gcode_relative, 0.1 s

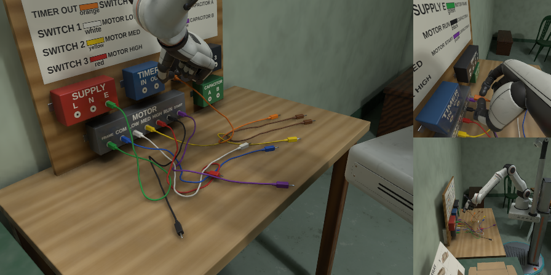R 645 333 197, 53 15 -83, 27 -96 0, 0, tips 26 54 154, 29 81 157, 9 64 88, -14 61 79, -31 60 72. Base. Camera -189 637 497, 79 -37 -48, -44 -90 -4

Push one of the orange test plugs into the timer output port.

G91 G1 X5.2 Y2.6 Z-9.8 A0.0 B0.0 C0.3 S0.2
